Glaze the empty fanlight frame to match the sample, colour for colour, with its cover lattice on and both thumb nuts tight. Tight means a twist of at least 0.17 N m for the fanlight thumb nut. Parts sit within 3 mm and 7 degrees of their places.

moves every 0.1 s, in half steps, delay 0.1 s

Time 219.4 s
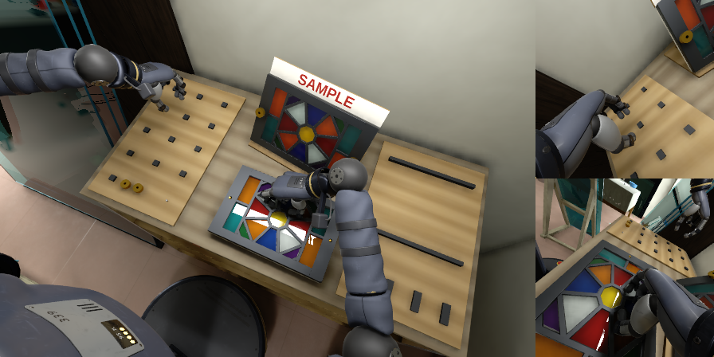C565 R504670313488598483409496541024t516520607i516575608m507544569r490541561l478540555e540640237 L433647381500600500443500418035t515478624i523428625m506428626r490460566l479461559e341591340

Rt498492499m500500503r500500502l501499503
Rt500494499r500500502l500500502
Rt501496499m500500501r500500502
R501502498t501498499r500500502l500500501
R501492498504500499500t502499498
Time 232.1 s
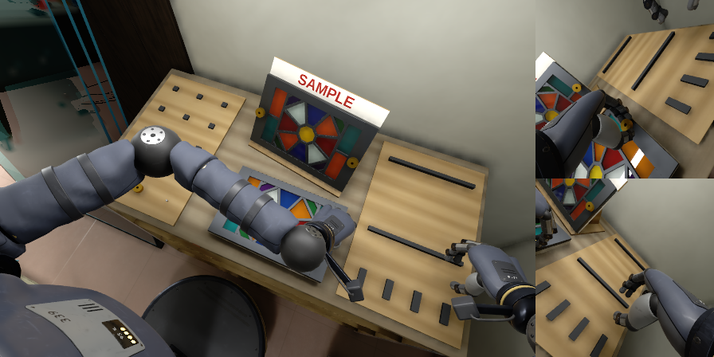C565 R588647272500600500520500598036t515521624i524573626m506572625r490540566l479539560e554610177 L533662292500600500426500433016t515470624i523440625m506438625r490457556l478458551e447611321

L499502498500524500500
L498500499500548500500
L498500499500572500500
L498500499500588500500e460492543
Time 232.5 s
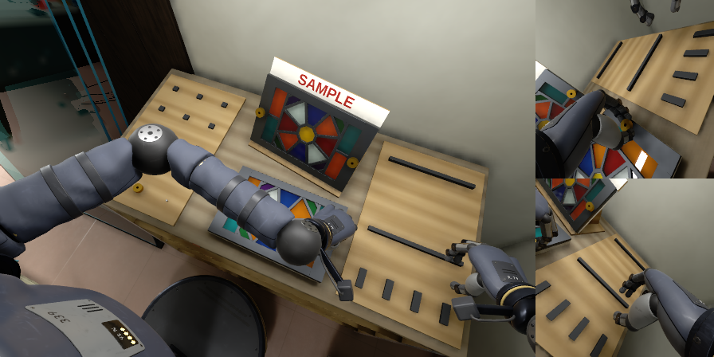C565 R588647272500600500520500598036t515521624i524573626m506572625r490540566l479539560e554610177 L533663292500600500415500447016t515471624i523440625m506438625r490457556l478458551e444612324

L496500499499592498500t499489497
L496500499498588499500t499487496i500505499m500508497
L498500501498582501500t499486496
L498500501500578500500
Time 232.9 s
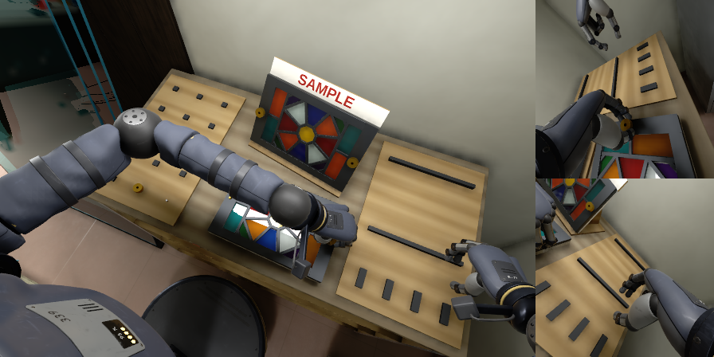C565 R588647272500600500520500598036t515521624i524573626m506572625r490540566l479539560e554610177 L533663292500600500400500510016t515470624i523440625m506438625r490457556l478458551e437610331

L498500501499568498500e508500493
L498496501498540499500
L500492500
L500492500
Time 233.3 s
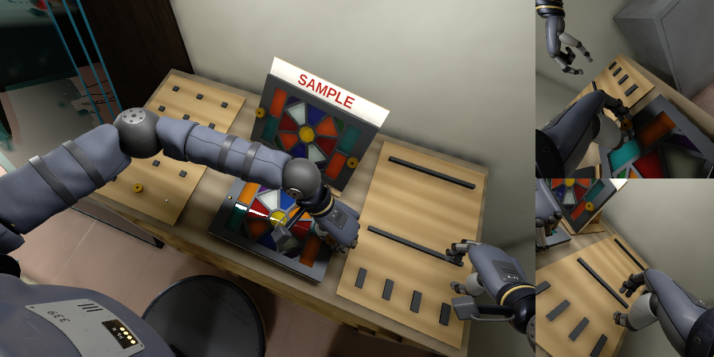C565 R588647272500600500520500598036t515521624i524573626m506572625r490540566l479539560e554610177 L532663292500600500415500553016t515470624i524441625m506438625r490457556l478458551e437610331

L500490500
L500490500
hold
hold
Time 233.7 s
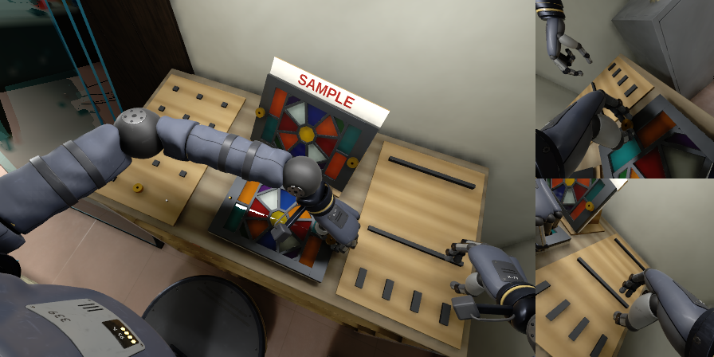C565 R588647272500600500520500598036t515521624i524573626m506572625r490540566l479539560e554610177 L532662292500600499415500553016t515470624i524441625m506438626r490457556l478458551e437610331

hold
Lt499491498i499503499m500506498
Lt500498500i500501500m500501500
Lt500501500i500499500m500499500
Lt500502500i500497500m500497500
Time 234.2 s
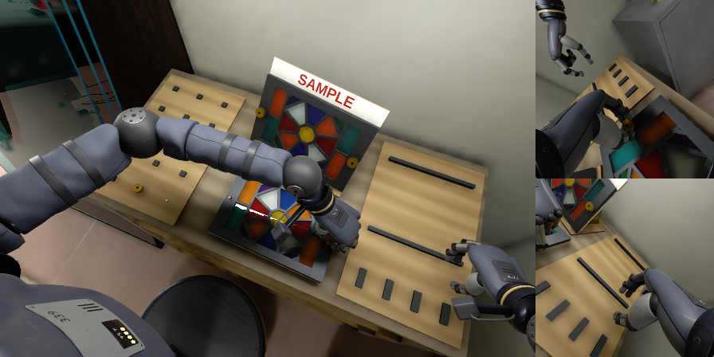C565 R588647272500600500520500598036t515521624i524573626m506572625r490540566l479539560e554610177 L532662292501600499415501553018t516472625i524440625m506438626r490457556l478458551e437610331

Lt500503500i500496500m500496500
Lt500505500i500493500m500493500r500500501l500500501
Lt500506500i500490500m500492500r500500503l500502504
Lt500504500m500494499r500501503l500501503
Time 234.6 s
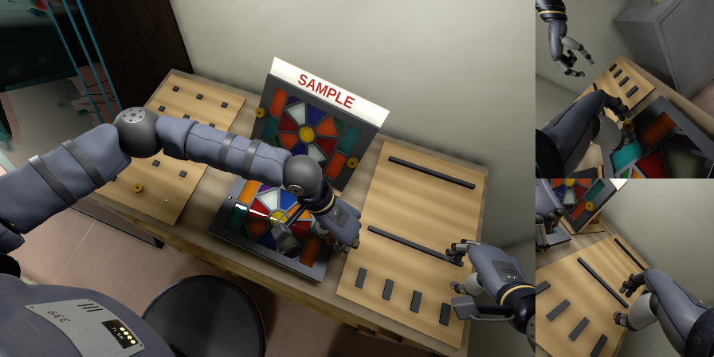C565 R588647272500600500520500598036t515521624i524573626m506572625r490540566l479539560e554610177 L532661292500600499415501553027t515476625i524435625m506432626r490457557l478458551e437610331

Lr500502506l501502505
Lr500501504l501500503
L500498500r500500504l500500503
L500494500r500500502l500500502
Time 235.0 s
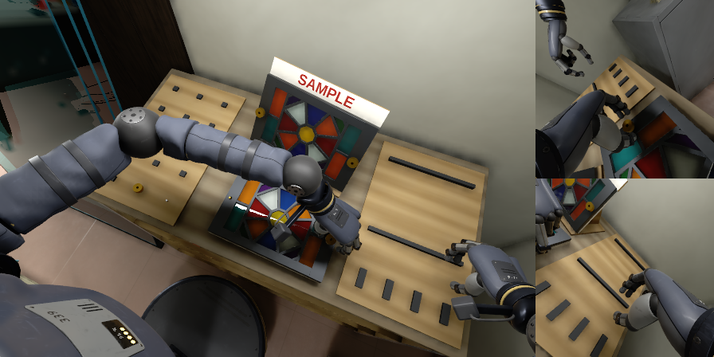C565 R588647272500600500520500598036t515521624i524573626m506572625r490540566l479539560e554610177 L532661292500600499415501553036t515479624i524428625m506427625r490459562l478460556e437610331

L496488501r500500502
L483480505r500500502l501500501
L462476511l501500501e471482529
L427480521500502500500r500501501e441482548
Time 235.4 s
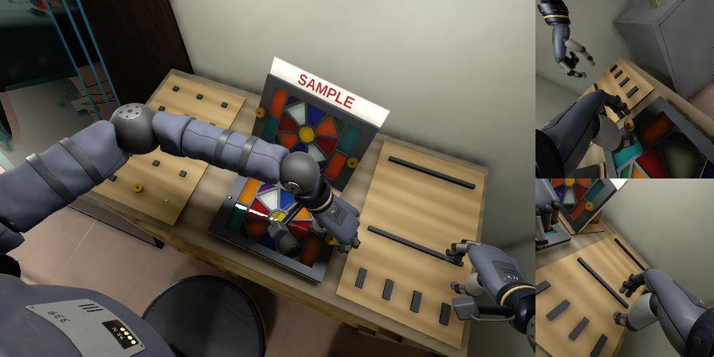C565 R588647272500600500520500598036t515521624i524573626m506572625r490540566l479539560e554610177 L530658292500600500415501553036t515479625i524428625m506427625r490459565l478460558e436608332

L397486532r500501501e410488562
L376492540500504500500l500501501
L368496540
L368498539499504502500
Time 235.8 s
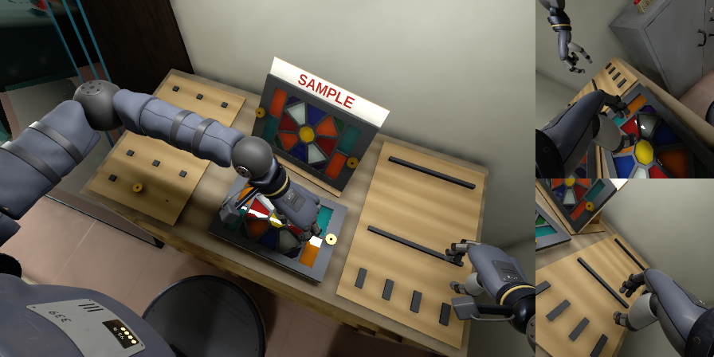C565 R588647272500600500520500598036t515521624i524573626m506572625r490540566l479539560e554610177 L507656299501600500417501555036t515479625i524428625m506427625r490460566l479461559e418606344

L368500539e370494532
L366500541499504502500e364490521
L366500541e357494508
L366502541501504502500e355496494
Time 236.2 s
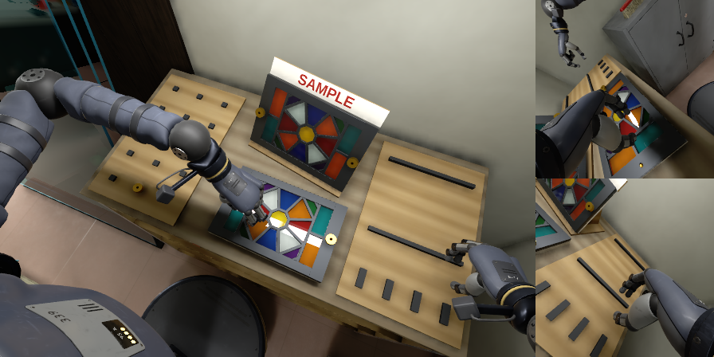C565 R588647272500600500520500598036t515521624i524573626m506572625r490540566l479539560e554610177 L479655308501600500418501557036t515479625i524428625m506427625r490460566l478461560e389605351

L366502541501504502500e357486481
L366500539499504502500
L368500539
L368502540499504502500
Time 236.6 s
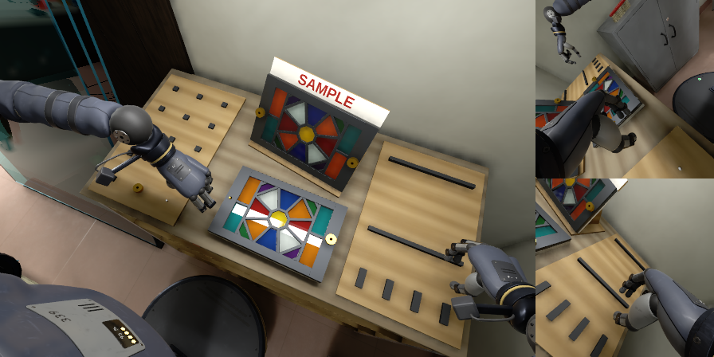C565 R588647272500600500520500598036t515521624i524573626m506572625r490540566l479539560e554610177 L450655316501600500419501559036t515479625i524428625m506427625r490460566l478461560e358603347

L369506542
L370508540501504502500
L382512537
L403522530
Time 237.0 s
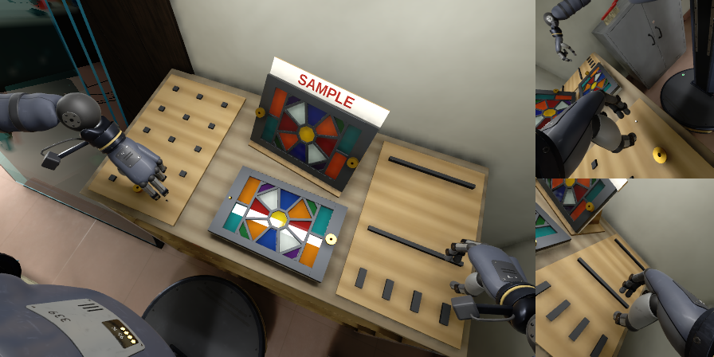C565 R588647272500600500520500598036t515521624i524573626m506572625r490540566l479539560e554610177 L422656324501600500420500560036t515479625i524428625m506427625r490460566l478461560e330598331

L428530523498502501500
L462536513
L488536503
L500522500
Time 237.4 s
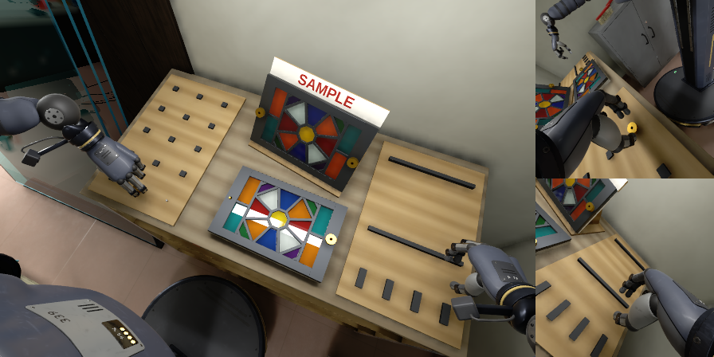C565 R588647272500600500520500598036t515521624i524573626m506572625r490540566l479539560e554610177 L410663328501600499421501561036t515479625i524428625m506427625r490460566l478461560e320595321

hold
hold
L500506500
L501514502
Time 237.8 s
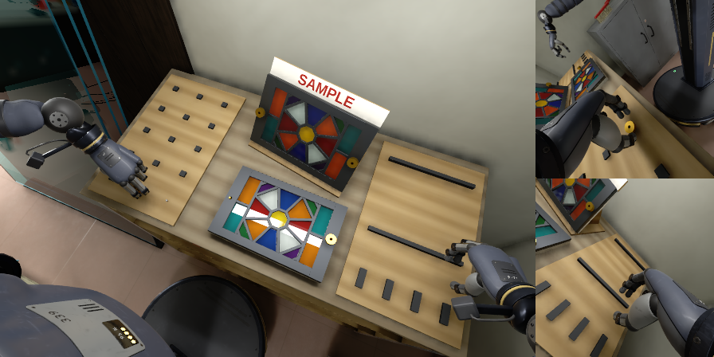C565 R588647272500600500520500598036t515521624i524573626m506572625r490540566l479539560e554610177 L410665328500600500421501561036t515479625i524428625m506427625r490460566l478461560e321596321

L499516502
L501514502
L500510500
L500506500
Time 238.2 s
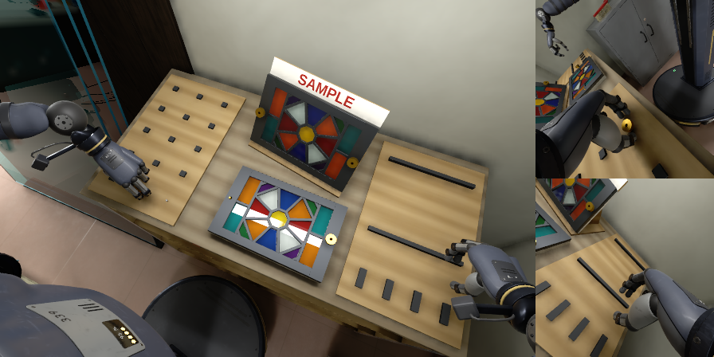C565 R588647272500600500520500598036t515521624i524573626m506572625r490540566l479539560e554610177 L410668328500600499421501561036t515479625i524428625m506427625r490460566l478461560e321596322

hold
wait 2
Lt500495500i500505500m500504500
hold
Lt500495500i500505500m500504500
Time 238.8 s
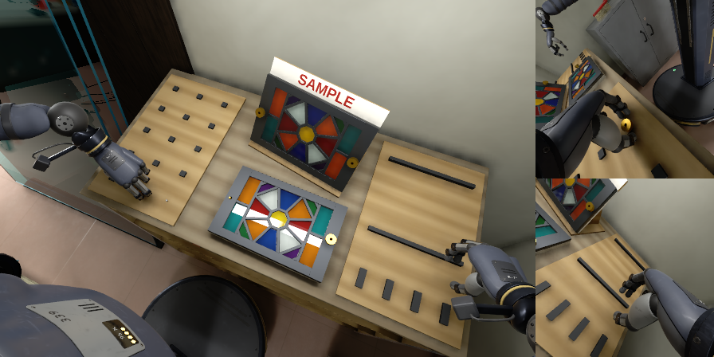C565 R588647272500600500520500598036t515521624i524573626m506572625r490540566l479539560e554610177 L410669328500600500421501561034t515478625i524429625m506428625r490460566l478461560e321597322

Lt500495500i500505500m500504500
Lt499496500i500505500m500504500
Lt499495500i500505500m500504500
Lt499500500i500505500m500504500
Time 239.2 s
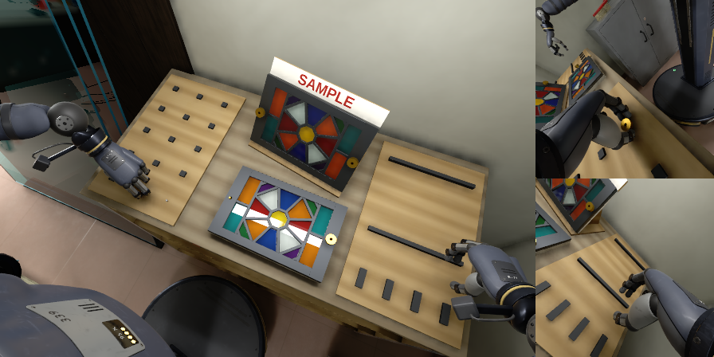C565 R588647272500600500520500598036t515521624i524573626m506572625r490540566l479539560e554610177 L410669328500600500421501561022t515472625i524436625m506434625r490460566l478461560e321597322

Li500505500m500499500
Li500506500m500499500
L500502500t500497500i499501500m500501500
Lt501492498i499501499m500504499r500500499l500500499
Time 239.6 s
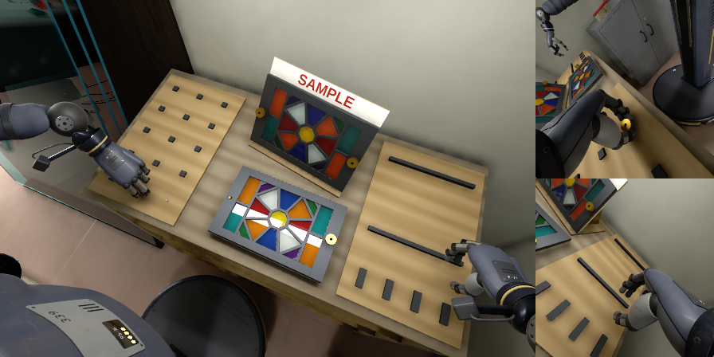C565 R588647272500600500520500598036t515521624i524573626m506572625r490540566l479539560e554610177 L410669328500600500421501561020t515472625i524441626m506434625r490460566l478461560e321597322

Lt501491498i499501499r500500497l501500497
L500498500i499503499
L500496500t501492498i499504499m500504499r500500497l501499497
L500490500t501491497i499505498m500505498r500500497l501499497
